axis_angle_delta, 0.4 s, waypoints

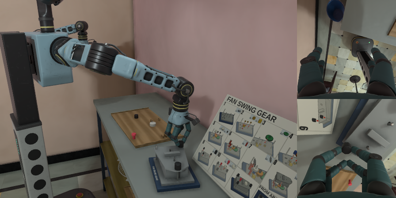R 348 -595 96, -1 8 -100, -99 -11 0, 18, tips 18 -17 131, 19 17 131, -19 7 127, -19 -5 127. L 342 334 297, 0 0 -100, 0 -100 0, 112, tips 19 66 131, 19 -66 131, -19 -66 131, -19 66 131. Base. Camera -240 -1246 555, 54 78 -31, 82 -57 -1

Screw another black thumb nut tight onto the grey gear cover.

right position: -0.8 -0.4 -0.1; rotation: 0.00 0.00 1.00 26.5; gripper: 3.3; thumb: 0.0 -0.9 0.0; index: 0.0 0.6 0.0; middle: 0.0 1.3 0.3; ring: 0.0 -1.4 0.3
left position: 0.0 0.0 0.0
base: 0.0 0.0 0.0
